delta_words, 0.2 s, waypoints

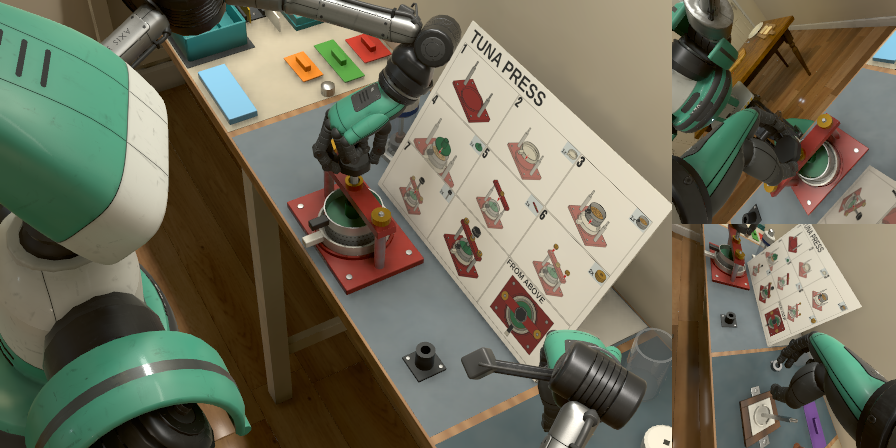R 225 871 533, 0 100 -1, 22 1 98, 34, tips 15 22 124, 23 71 126, 6 71 125, -10 40 66, -21 39 60. L 17 883 934, 1 100 0, 99 -1 17, 38, tips 15 -20 124, 24 -73 125, 6 -74 125, -10 -43 56, -22 -42 51. Base. Camera 1041, -1 74 68, 100 1 0

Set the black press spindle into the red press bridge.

R right 0 close 1t500499500m500500499r500501499l501500499 L up 1 cw 9 tipleft 1 close 15t502468490i498517496m500515495r500500500l500500500 B500500500
